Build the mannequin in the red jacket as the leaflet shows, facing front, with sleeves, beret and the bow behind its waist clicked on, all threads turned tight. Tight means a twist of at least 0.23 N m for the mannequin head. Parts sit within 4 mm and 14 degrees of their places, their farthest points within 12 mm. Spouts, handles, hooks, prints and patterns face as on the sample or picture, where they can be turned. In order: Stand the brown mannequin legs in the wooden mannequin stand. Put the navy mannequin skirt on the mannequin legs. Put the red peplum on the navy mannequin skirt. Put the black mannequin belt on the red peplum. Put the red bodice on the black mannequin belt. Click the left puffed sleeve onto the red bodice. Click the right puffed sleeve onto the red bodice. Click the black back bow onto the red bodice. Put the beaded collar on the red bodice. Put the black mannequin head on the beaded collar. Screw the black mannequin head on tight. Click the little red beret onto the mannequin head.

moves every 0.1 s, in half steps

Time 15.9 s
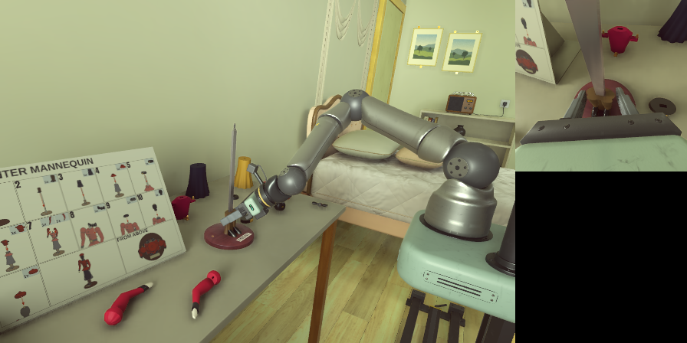C518 R481613480425563522528500596057e575528524

R500502500
hold
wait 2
R516484496e512492505
R535470494e522478506
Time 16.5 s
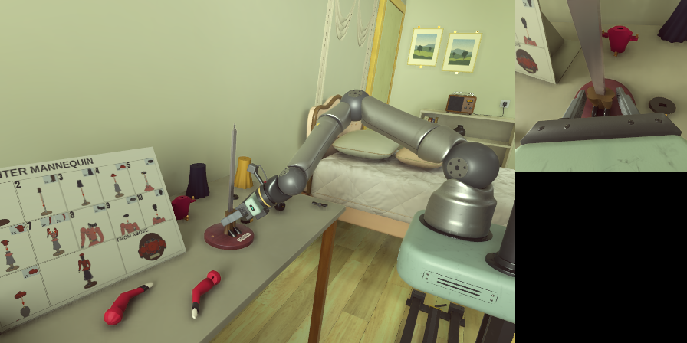C518 R481613480425563522528500596057e576527525

R554458497e538460510
R564454507e551454512
R566462538500502500500e572454521
R559472570500504500500e587460527
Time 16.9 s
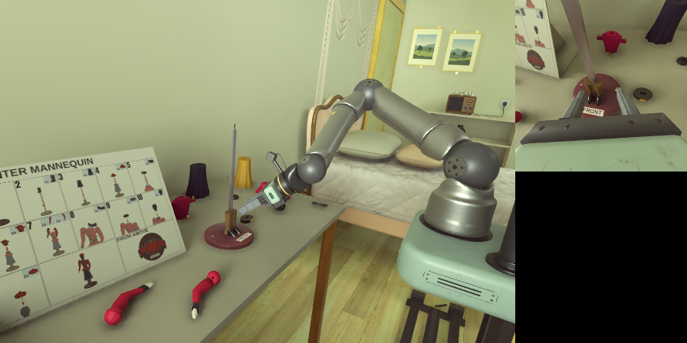C518 R493603481425562522528500596057e588518528

R544480590500506500500e590468525
R525482596e582474518
R494486598499504498500e556480509
R466486598499506498500e526486501
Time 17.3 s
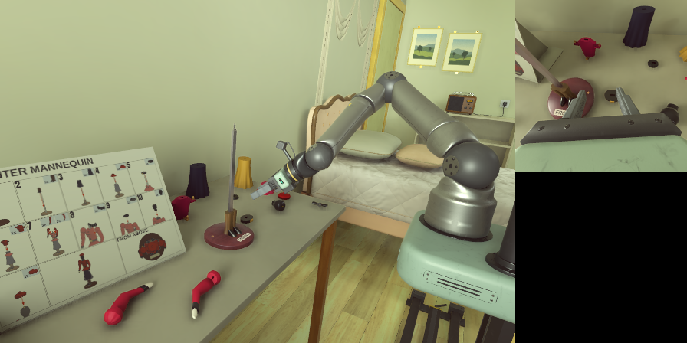C518 R500599503426563525532500595057e605512532

R448490590500506500500
R437492584
R430492579500504500500
R426492577500506500500e459504489
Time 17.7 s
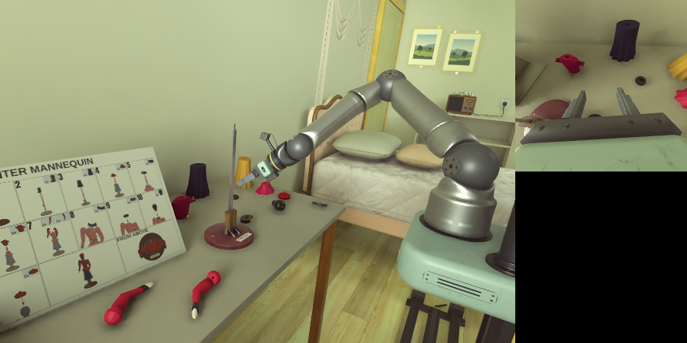C518 R487597522427563527535501593057e601511531

R424492573e454510487
R424494573500504500500e447510484
R424494573502504499500e442510480
R424496573502504499500
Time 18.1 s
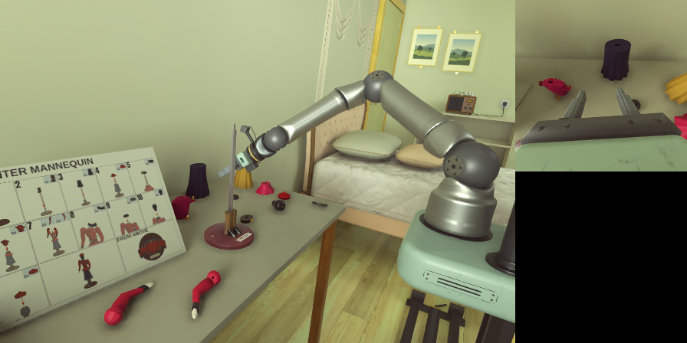C518 R470595539428563530538500592057e590513527

R424496573500504500500
R423494571500506500500e430524466
R428494567e438540476
R435496560500504500500e450558489
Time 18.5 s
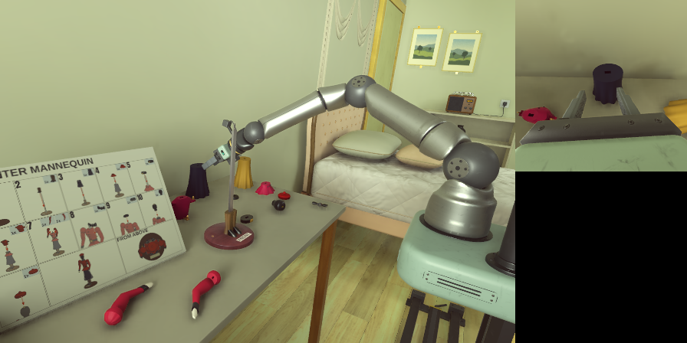C518 R454594554429563532541500591057e576518521

R452498546
R468502530
R486500515
hold
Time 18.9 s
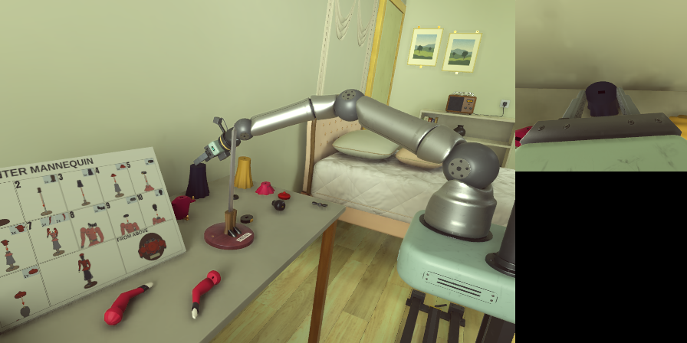C518 R446593562430563533542500591057e571528521

hold
R499502498
hold
hold
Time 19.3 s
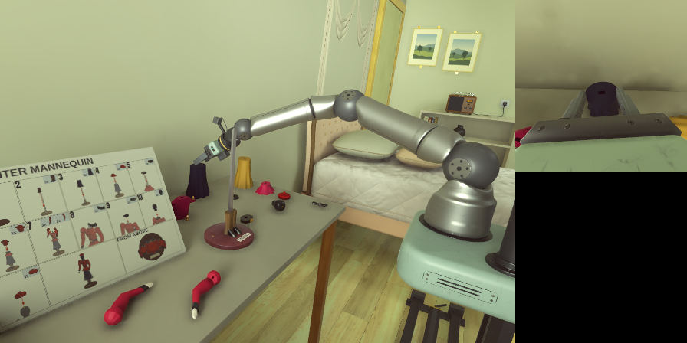C518 R446593562430563533542500591057e570528521

hold
R493520504500500500534
R485538506
R482544505500498500500
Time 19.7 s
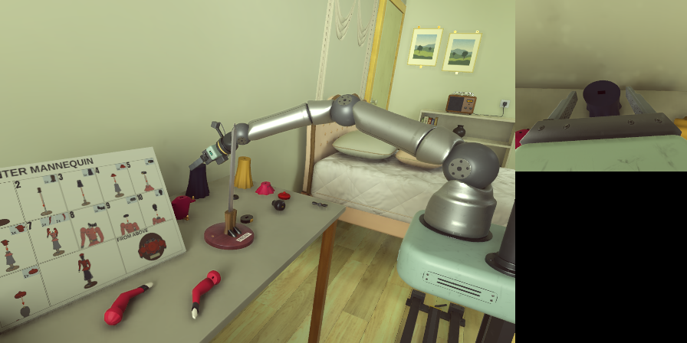C518 R444599562430563532542500591091e569532520

R485536506
R488530507
R489524504
R495512503
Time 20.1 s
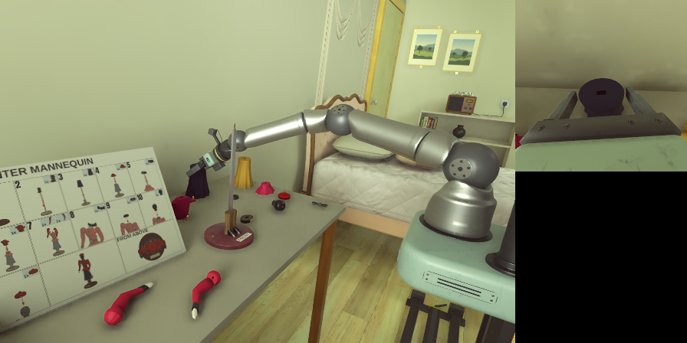C518 R442604564429563532542500591091e565539519

hold
hold
hold
R500500500500500500483
hold
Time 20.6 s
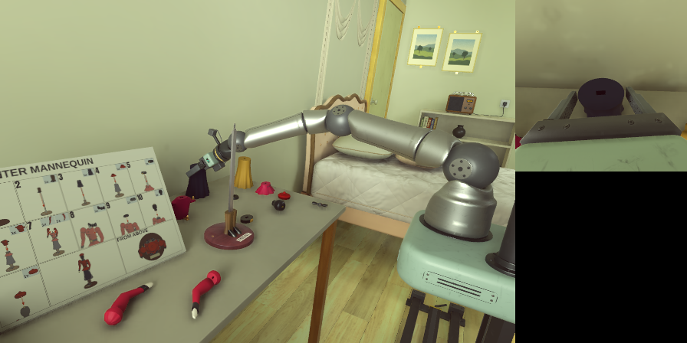C518 R442605564429563532542500591079e565540519

hold
hold
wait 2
R500478500
R501452497
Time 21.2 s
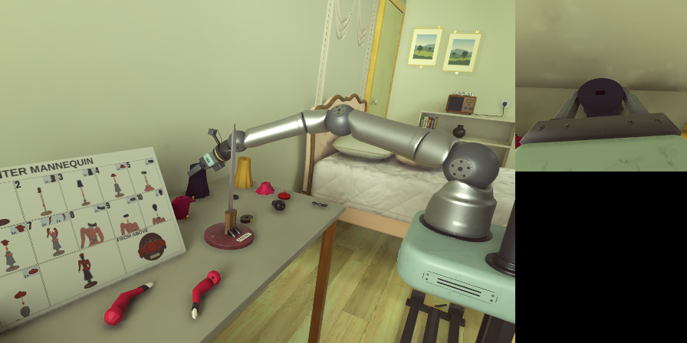C518 R441604564429563532542500591076e565539519

R503428485
R507418468500502500500
R512412449e519414489
R516412436500504500500e523408480
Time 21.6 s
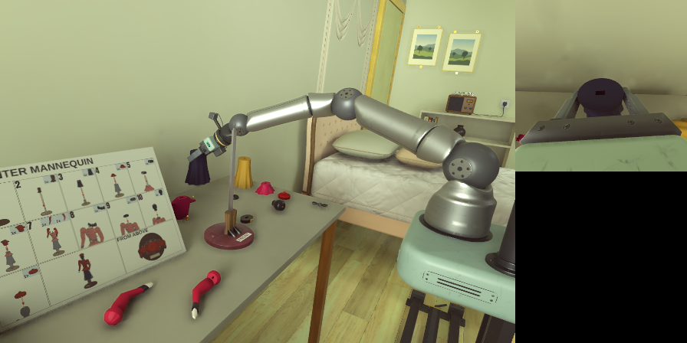C518 R443587557430563533542500591076e569524518

R516414431e521410472
R515414429500502500500e521416468
R518414430500504500500e522422467
R517414428
